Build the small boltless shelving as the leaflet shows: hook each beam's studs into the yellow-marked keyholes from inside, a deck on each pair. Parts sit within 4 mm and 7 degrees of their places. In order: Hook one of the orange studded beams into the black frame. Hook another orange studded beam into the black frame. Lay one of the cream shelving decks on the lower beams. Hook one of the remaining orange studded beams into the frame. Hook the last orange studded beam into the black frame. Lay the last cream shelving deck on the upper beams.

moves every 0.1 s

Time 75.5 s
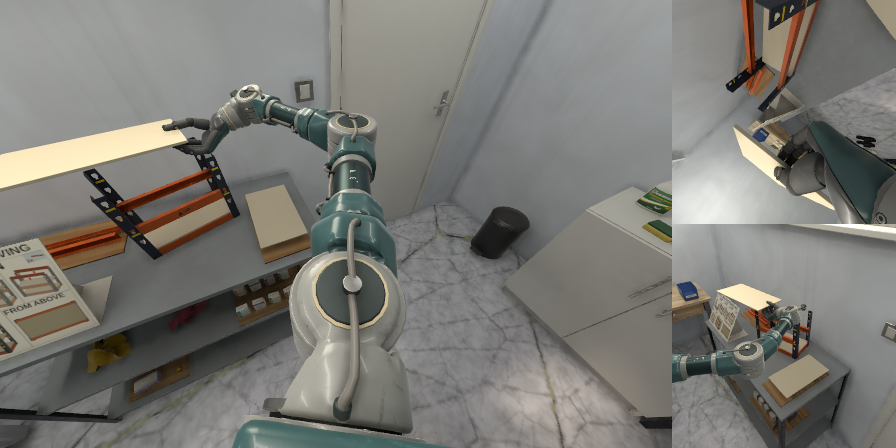C548 R396565386416468457469595489001t515539623i520556624m503554625r487552622l473558609e509557354 E416547

B507482502
R501500500 B509476502
B510471503
B511468504
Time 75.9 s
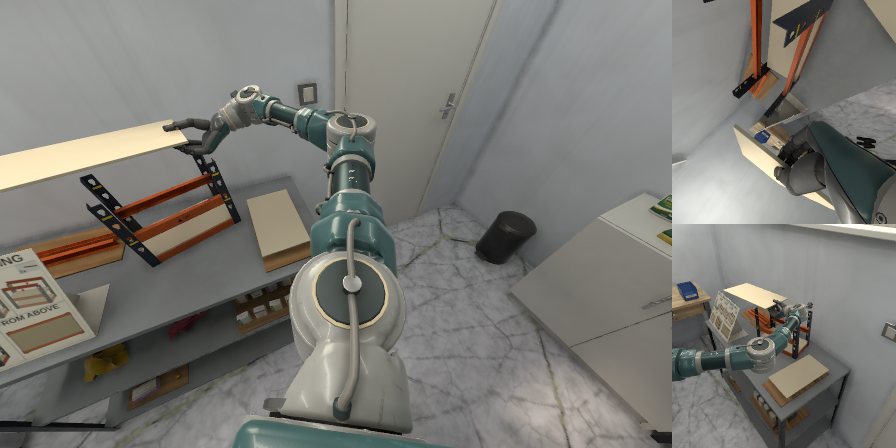C548 R395566386416468457469595489001t515539623i520556624m503554625r487552622l473558609e509557352 E416547

B513465504
B514462504
B515459505
B515458505
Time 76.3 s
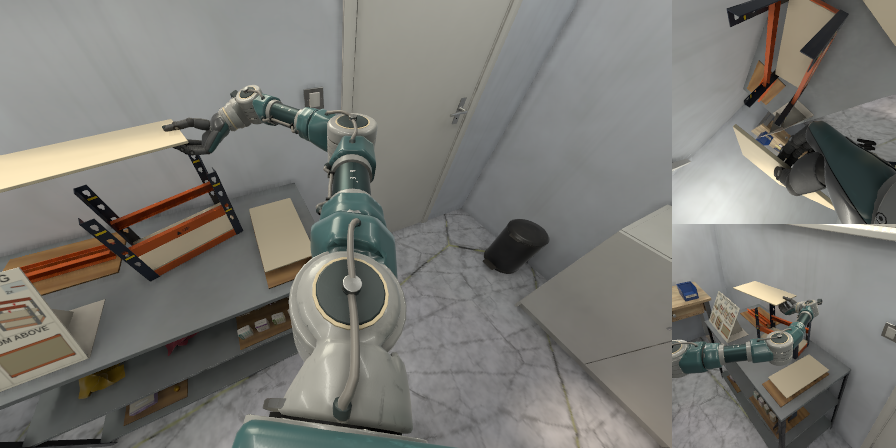C548 R396566386416468457469595489001t515539623i520556624m503554625r487552622l473558609e509557352 E416547

Rt499531484i500488495m502482489r501497499 B515458505
B515458505
B515459505
B514461505
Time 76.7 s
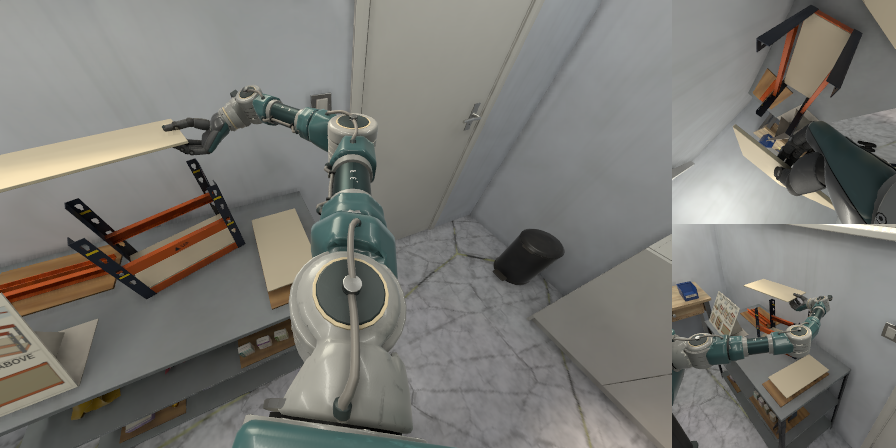C548 R396566386416468457469595489001t515539623i520555624m503554625r488552622l473558609e510557351 E416547

B513464504
B512468504
B511472503
B509476503
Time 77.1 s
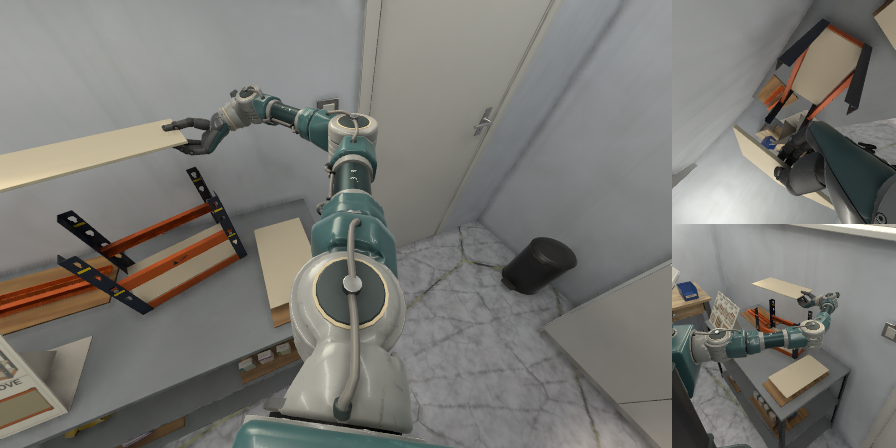C548 R396566386416468457469595489001t515539623i520555624m503554625r488552622l473558609e510557352 E416547

B507481502
B504486502
B502492501
hold
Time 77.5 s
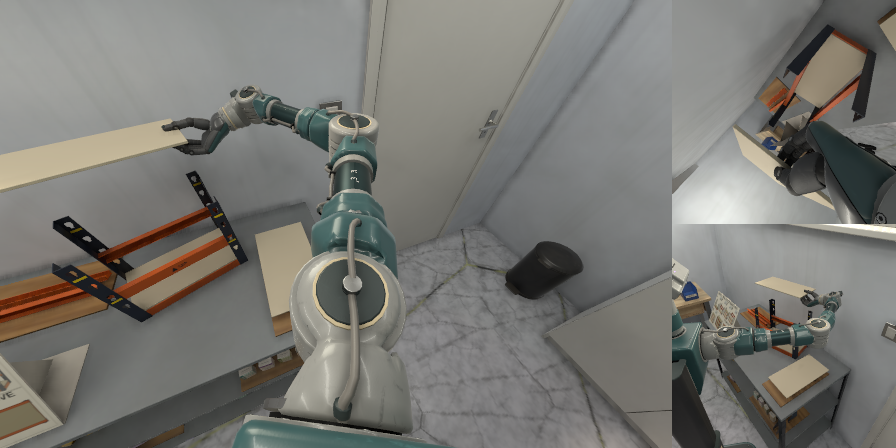C548 R396566385416468457469595489001t515539623i520555624m503554625r488552622l473558609e510557353 E416547

hold
hold
hold
hold
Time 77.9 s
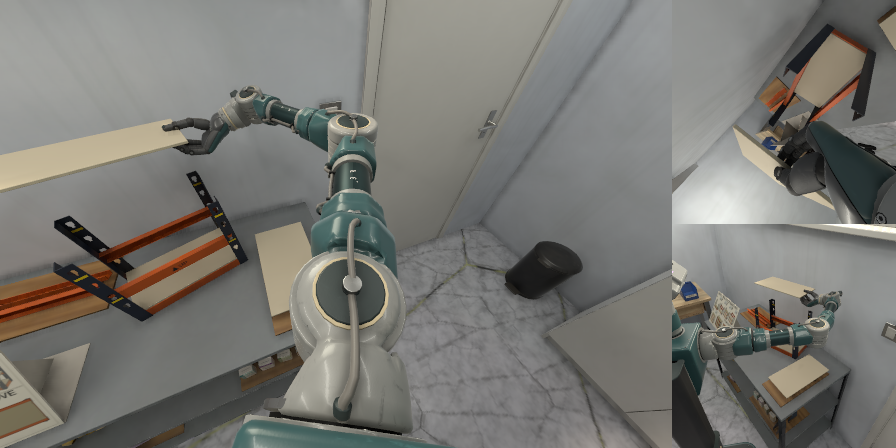C548 R396566386416468457469595489001t515539623i520555624m503554625r488552622l473558609e509557354 E416547

Ri500489496
hold
hold
R501499498
R501504498e496506500
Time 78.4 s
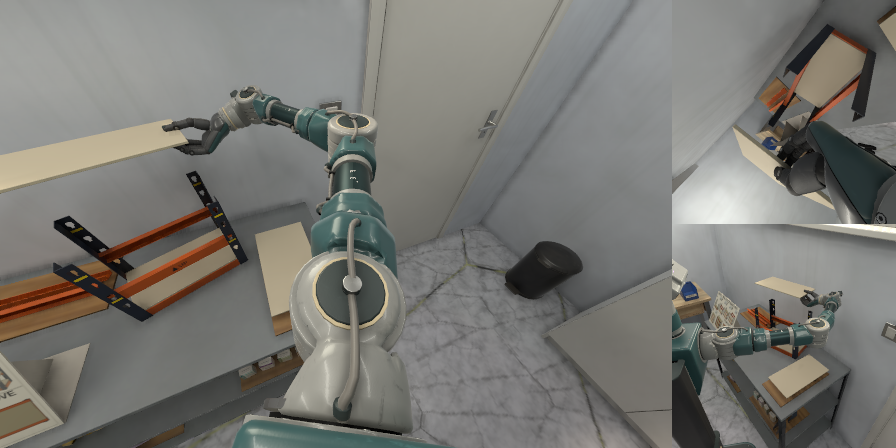C548 R396566386416468457469595489001t515539623i521556625m503554625r488552622l473558609e509557354 E416547

R501512498e496514500
R502519498e497520500
R502524498e497521500
R501523498e497521500
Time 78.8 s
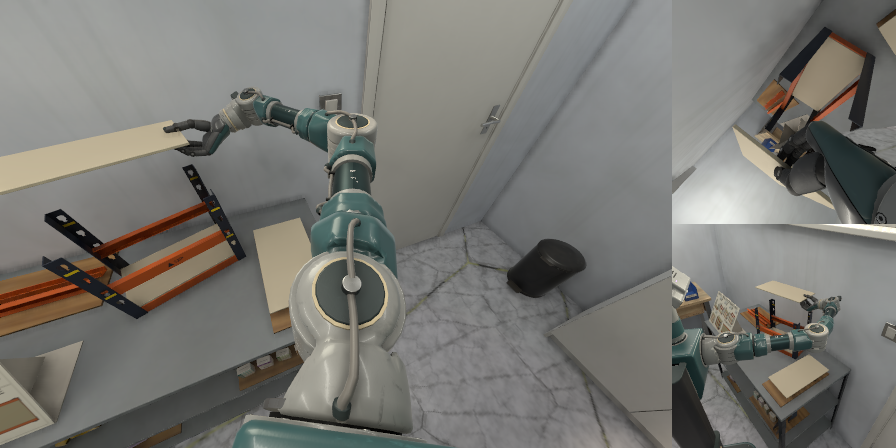C548 R396567386416468457469595489001t515539623i521556625m503554625r488552622l473558609e509557354 E416547

R501519497e496521500
R501518497e496521500
R502518498e496521500
R501516498e496521500
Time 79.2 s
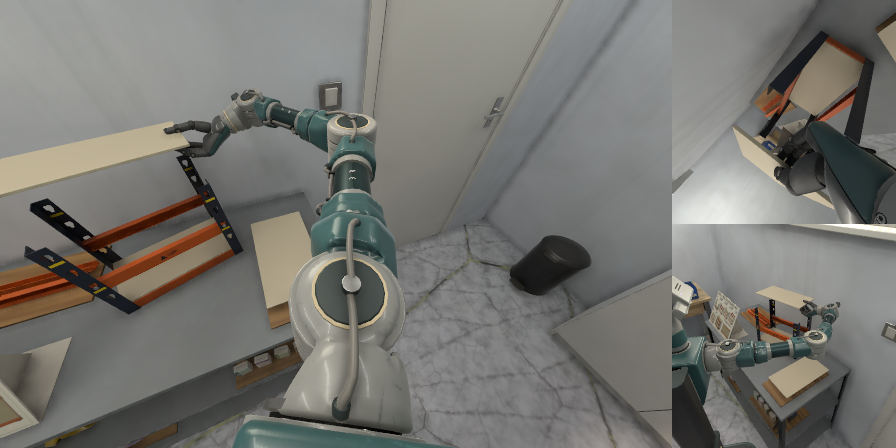C548 R396568386416468457469595489001t515539623i521556625m503554625r488552622l473558609e509557354 E416547

R501510498e496518500
Rm502481488
hold
hold
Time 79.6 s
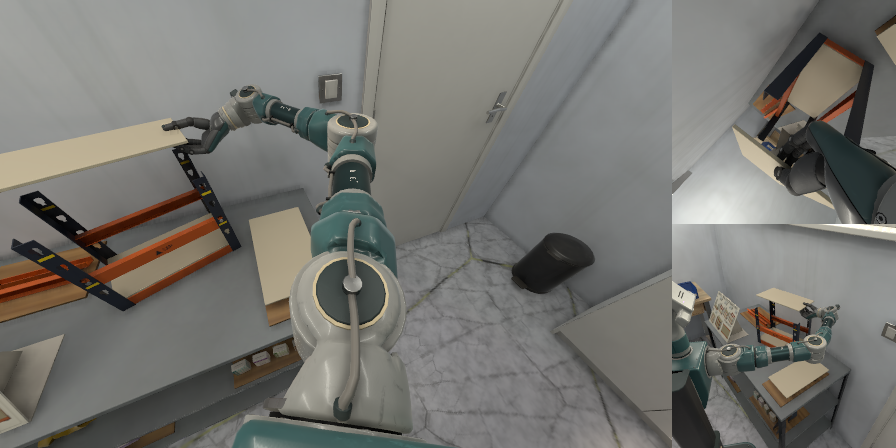C548 R396566386416468457469595489001t515539623i521556624m504554625r488552622l473558609e509557354 E416547

hold
hold
R501499498 E505498
E524490
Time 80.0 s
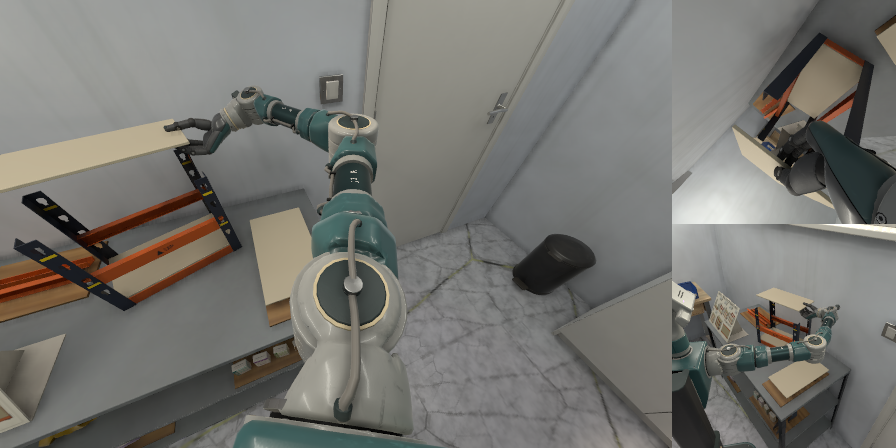C548 R397566387415468458469595489001t515539623i521556624m504555625r488552622l473558609e510557354 E417547

E554478
E580467
E590462
E577468
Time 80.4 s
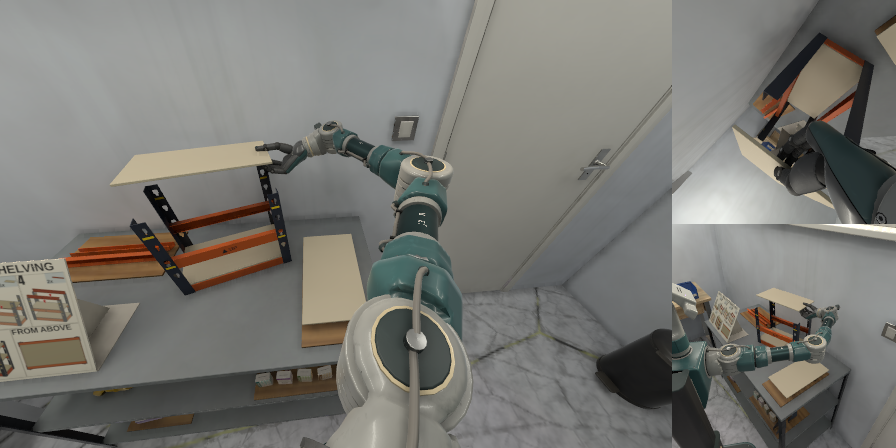C540 R452569411406468487467595500001t515539623i521556624m504555625r488552622l473558609e549560343 E435539

E548480
hold
hold
hold
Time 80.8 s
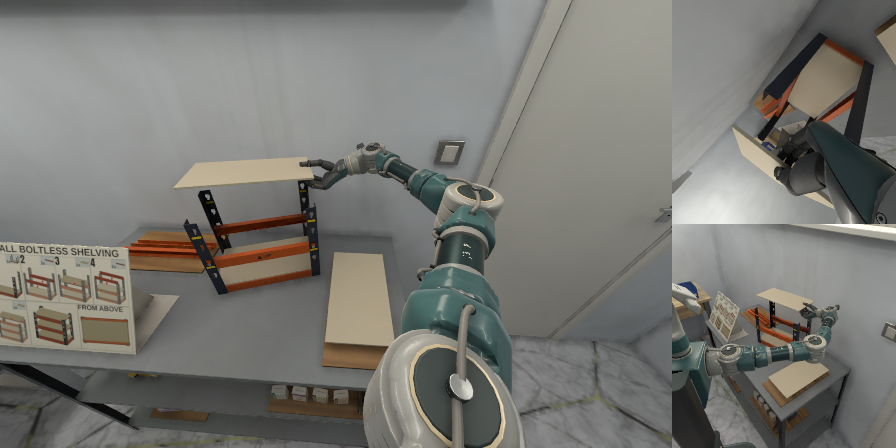C537 R474570415405468498468595503001t515539623i521556624m504555625r488552622l473558609e562561336 E442536

hold
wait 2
R498507496
R496516494
R496522494
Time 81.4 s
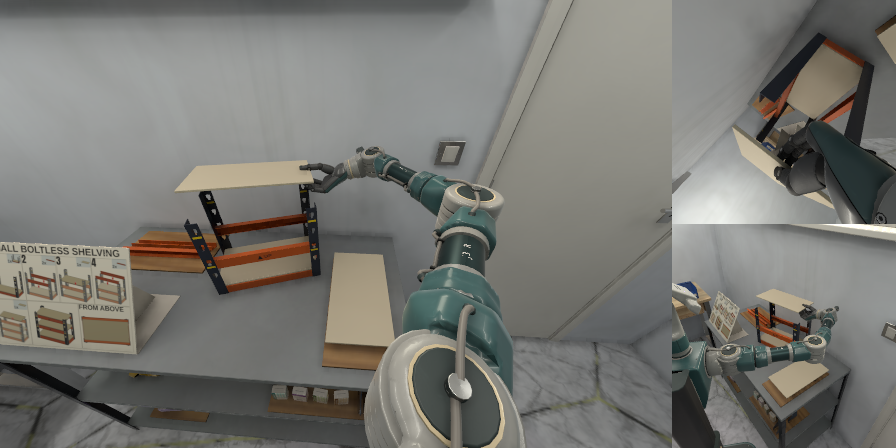C537 R474574414405467498467594503001t515539623i521556624m504555625r488552622l473558609e562562336 E442536

R497522495
R498518495
R500512496
R500505497t499530485i499490496r500496498
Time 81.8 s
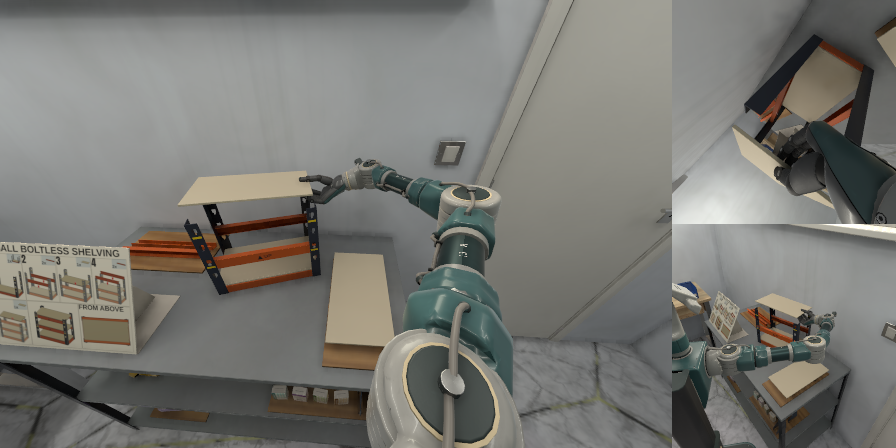C537 R473582413405467498467594503001t515539623i521556624m504555625r488552622l473558609e562562336 E442536

R500500498
hold
hold
hold
